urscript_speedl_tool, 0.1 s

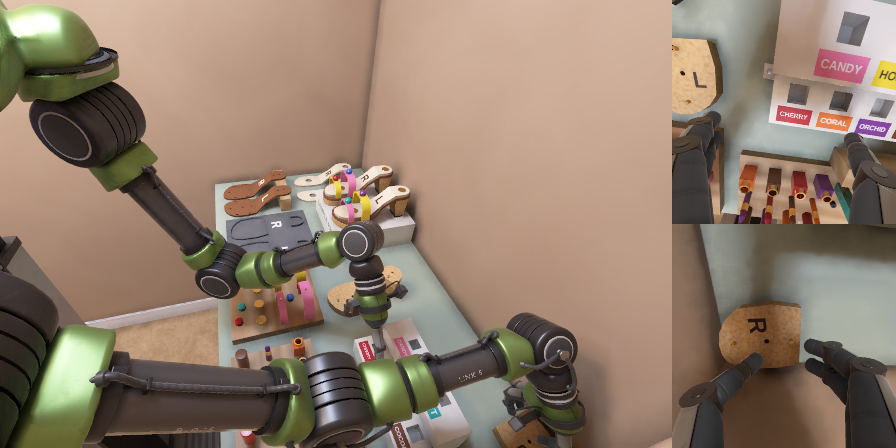R 412 671 222, 15 98 9, -44 -2 90, 44, tips 0 -31 146, 12 30 147, -12 30 147. L 96 636 379, 0 100 0, 36 0 -93, 126, tips 0 75 145, 12 -74 147, -12 -74 147. Base. Camera 1539, 3 64 77, 100 -5 0

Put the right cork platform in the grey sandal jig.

speedl(in_tool([-0.013, -0.005, 0.007, -0.03, 0.00, -0.01]), a=5) # right
rq_move(185) # right
set_thumb([0.000, 0.039, -0.019]) # right
set_index([0.000, -0.031, -0.015]) # right
set_middle([0.000, -0.031, -0.015]) # right
speedl(in_tool([0.000, 0.000, 0.000, 0.00, 0.00, 0.00]), a=5) # left
rq_move(0) # left
set_thumb([0.000, 0.000, 0.000]) # left
set_index([0.000, 0.000, 0.000]) # left
set_middle([0.000, 0.000, 0.000]) # left
set_base([0.000, 0.000, 0.00])
